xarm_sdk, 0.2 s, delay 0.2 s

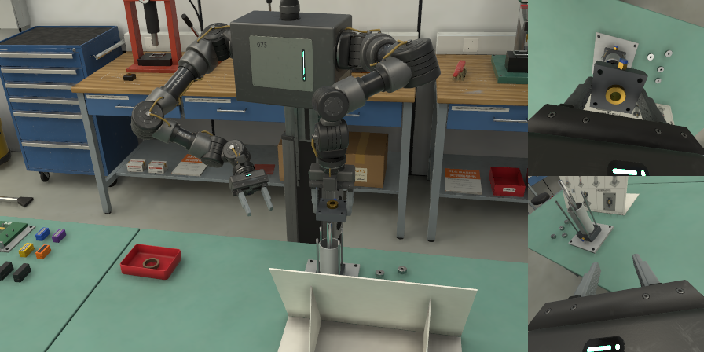R 453 52 128, 60 63 -50, 72 -69 0, 58. L 543 314 232, 0 1 -100, -20 98 1, 74. Camera 1760 751 1018, -79 -41 -47, -43 90 -6
right.set_servo_cartesian([453.1, 52.1, 127.6, 180.0, -60.3, 46.5])
right.set_gripper_position(448)
left.set_servo_cartesian([542.8, 314.4, 232.0, 179.6, -0.1, -168.6])
left.set_gripper_position(575)

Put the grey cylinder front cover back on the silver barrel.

right.set_servo_cartesian([453.2, 52.6, 127.7, 179.8, -60.2, 46.7])
left.set_servo_cartesian([544.8, 306.7, 222.6, 179.7, 0.0, -168.1])
left.set_gripper_position(499)
